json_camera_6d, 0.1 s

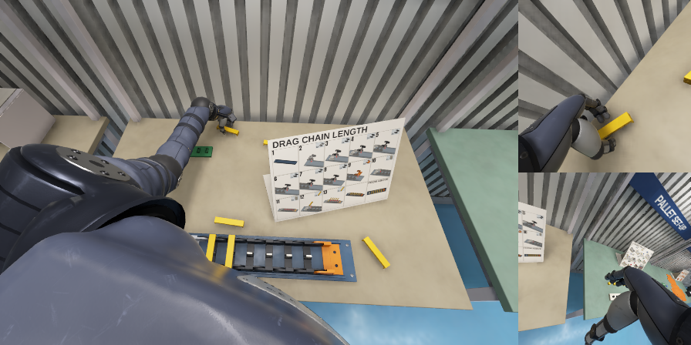R 582 152 293, 0 51 86, 55 -72 43, 96, tips 15 -12 123, 21 106 124, 4 106 125, -13 107 122, -28 104 102. L -138 -194 960, 0 51 86, -37 80 -48, 35, tips 15 -22 124, 24 -71 125, 6 -72 125, -10 -40 66, -21 -39 59. Base. Camera 752, 0 -51 -86
{"right": {"position": [0.582, 0.152, 0.293], "rotation": [-0.838, -0.470, 0.278, 0.546, -0.721, 0.427], "gripper": 0.096, "thumb": [0.015, -0.012, 0.123], "index": [0.021, 0.106, 0.124], "middle": [0.004, 0.106, 0.125], "ring": [-0.013, 0.107, 0.122], "little": [-0.028, 0.104, 0.102]}, "left": {"position": [-0.138, -0.194, 0.960], "rotation": [0.929, 0.316, -0.190, -0.369, 0.799, -0.475], "gripper": 0.035, "thumb": [0.015, -0.022, 0.124], "index": [0.024, -0.071, 0.125], "middle": [0.006, -0.072, 0.125], "ring": [-0.010, -0.040, 0.066], "little": [-0.021, -0.039, 0.059]}, "base": [0.000, 0.000, 0.000]}

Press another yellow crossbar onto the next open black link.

{"right": {"position": [0.582, 0.152, 0.293], "rotation": [-0.837, -0.470, 0.279, 0.547, -0.720, 0.427], "gripper": 0.096, "thumb": [0.015, -0.012, 0.123], "index": [0.021, 0.106, 0.124], "middle": [0.004, 0.106, 0.125], "ring": [-0.013, 0.107, 0.122], "little": [-0.028, 0.104, 0.102]}, "left": {"position": [-0.138, -0.191, 0.966], "rotation": [0.929, 0.317, -0.189, -0.369, 0.799, -0.474], "gripper": 0.035, "thumb": [0.015, -0.021, 0.124], "index": [0.024, -0.071, 0.125], "middle": [0.006, -0.071, 0.125], "ring": [-0.010, -0.040, 0.066], "little": [-0.021, -0.039, 0.059]}, "base": [0.000, 0.000, 0.000]}
